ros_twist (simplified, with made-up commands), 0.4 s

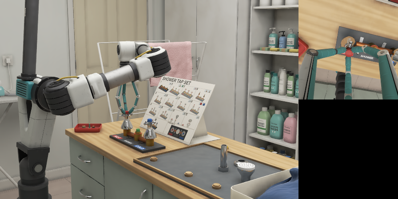R 493 36 1013, 0 0 -100, -34 -94 0, 16, tips 0 -12 199, 12 9 199, -15 8 199. Base. Camera -575 -1607 1430, 58 79 -18, 81 -59 -1

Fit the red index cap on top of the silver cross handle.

twist: {linear: {x: 0.000, y: 0.000, z: 0.000}, angular: {x: 0.00, y: 0.00, z: 0.00}}
gripper: {position: 0.025}
thumb: {thumb_x: 0.000, thumb_y: -0.018, thumb_z: 0.002}
index: {index_x: 0.012, index_y: 0.006, index_z: 0.000}
middle: {middle_x: -0.016, middle_y: 0.009, middle_z: 0.000}
cmd_vel: {linear: {x: 0.000, y: 0.000}, angular: {z: 0.000}}
